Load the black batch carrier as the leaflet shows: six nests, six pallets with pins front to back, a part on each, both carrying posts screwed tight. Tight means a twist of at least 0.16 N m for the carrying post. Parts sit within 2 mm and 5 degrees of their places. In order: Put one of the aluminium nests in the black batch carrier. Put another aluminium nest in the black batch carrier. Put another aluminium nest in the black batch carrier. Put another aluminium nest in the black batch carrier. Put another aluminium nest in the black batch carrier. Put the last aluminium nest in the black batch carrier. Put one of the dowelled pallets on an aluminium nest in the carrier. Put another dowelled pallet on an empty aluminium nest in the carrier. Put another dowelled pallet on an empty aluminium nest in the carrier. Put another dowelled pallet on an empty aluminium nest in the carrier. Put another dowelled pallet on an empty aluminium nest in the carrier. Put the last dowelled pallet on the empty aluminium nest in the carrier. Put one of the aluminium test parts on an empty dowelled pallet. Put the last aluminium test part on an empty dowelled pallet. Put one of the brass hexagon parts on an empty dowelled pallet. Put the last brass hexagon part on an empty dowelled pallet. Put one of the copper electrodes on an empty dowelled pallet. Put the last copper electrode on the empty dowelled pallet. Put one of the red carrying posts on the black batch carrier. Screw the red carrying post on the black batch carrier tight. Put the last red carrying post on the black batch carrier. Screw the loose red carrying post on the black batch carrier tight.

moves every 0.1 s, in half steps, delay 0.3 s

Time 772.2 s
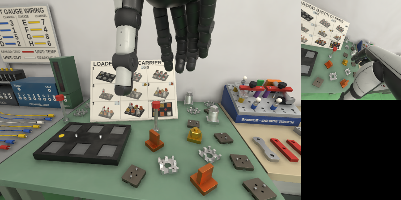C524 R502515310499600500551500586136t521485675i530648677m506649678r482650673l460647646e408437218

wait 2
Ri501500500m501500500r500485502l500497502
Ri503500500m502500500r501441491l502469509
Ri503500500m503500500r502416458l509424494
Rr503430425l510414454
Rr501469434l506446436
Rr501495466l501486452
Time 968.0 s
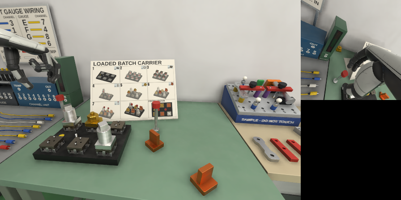C524 R392540384505600506555492583055t529532677i534609679m509607679r486557594l470555585e392472248

Rt498576443i500534477m498560472r489634512l468611524
Rt481547464i500513488r496592471l477593490
Rt486520483i501510490m499511489r501520487l491537484
Rt493502502i501500500m499487510r502498502l498510492
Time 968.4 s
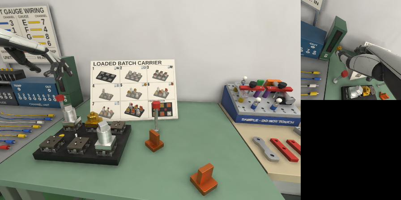C524 R392540385504600507555492583057t602614630i538690651m507696665r476646672l455598648e392472248

Rt492487517i502482516m500413526r504445526l502484510
Rt483477525i503469525m501355487r508380501l514431516
Rt470471521i502465523m502374426r509370447l527391479
Rt471480512i501477513m501438420r506419417l524412439
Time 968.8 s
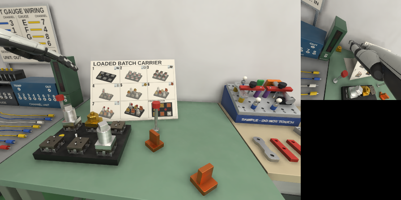C524 R392540384505600507555492583034t582644608i538698644m506701660r476691652l439666630e392472248

Rt482488505i500487506l518462438
Rt495496500i500494503m500499490r501499478
Rt500497500m500502493
R503498502i500499501r500500497l501500497
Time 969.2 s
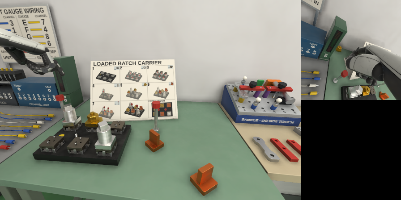C524 R392540384505600506555492583000t549615634i541660670m508556600r486552599l468552597e392472248

R508498514498498499500t500498500r500500497l500500497
R514496533497494496500r500500497
R523494561496490495500r500501497l500501498
R533490585496486495500
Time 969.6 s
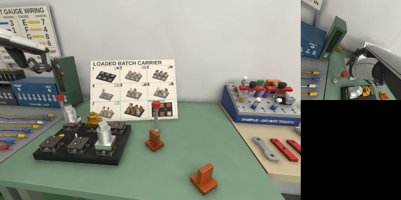C524 R392540385505600506555492583000t547611634i541656673m508557591r486552587l470552581e392472248

R538490604494482494500l500501499
R540492609495482493500r500501499l500501499
R538496613496482491500
R533502613498480492500
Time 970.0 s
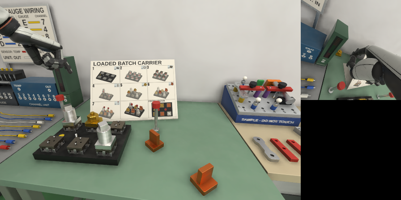C524 R399538403508600501545495589000t547610634i541656673m508557591r486553584l469553578e391476267

R526514609501480494500
R522528600504482493500
R520558582508484493500
R520586562514488496500
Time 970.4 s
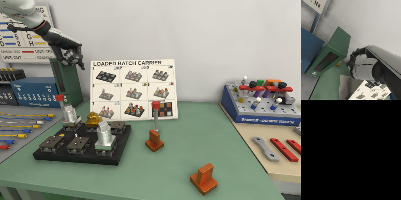C524 R405539425514599498533498594000t547610634i541656673m508557591r486554583l469553578e392486287

R519604536518494496500
R516612516519500495500
R519606504521506496500
R523590499519508499500
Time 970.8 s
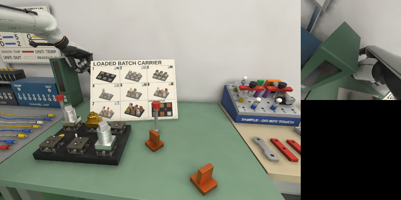C524 R411557443518598505522491597000t547610634i541656673m508557591r486554583l469553578e394497302

R518568496513506501500
R511540497509504500500
R506516497
hold
